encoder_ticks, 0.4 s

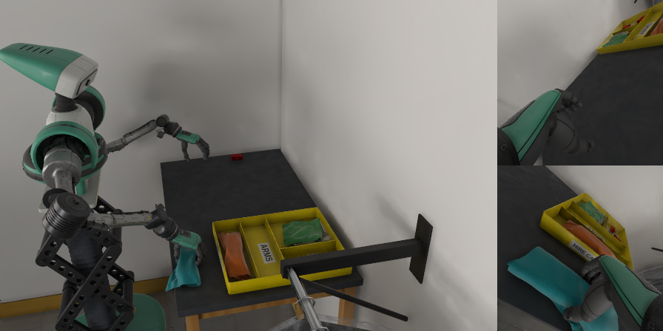R joints 29 85 -66 125 21 -41 72, 373 -305 27, 0 2 -100, 100 1 0, 53, tips 17 -1 124, 21 68 126, 4 66 126, -13 63 123, -27 62 109. L joints -3 26 11 120 45 -67 -17, 462 271 122, 22 -9 -97, -90 37 -23, 66, tips 15 -6 124, 21 -88 125, 4 -88 125, -12 -88 122, -27 -90 109. Torso joints 346. Base. Camera 326 -1619 1069, 17 87 -47, 98 -20 -3
2379,3019,1294,3472,2291,1584,2866,53,17,-1,124,21,68,126,4,66,126,-13,63,123,-27,62,109,2010,2343,2168,3413,2555,1281,1851,66,15,-6,124,21,-88,125,4,-88,125,-12,-88,122,-27,-90,109,346,0,0,2048

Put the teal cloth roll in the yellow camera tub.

2388,3035,1305,3491,2318,1576,2853,38,15,19,124,21,58,124,4,60,124,-12,59,121,-27,62,109,2010,2343,2168,3413,2555,1282,1850,67,15,-6,124,21,-87,125,4,-88,125,-12,-88,122,-27,-90,109,346,0,0,2048
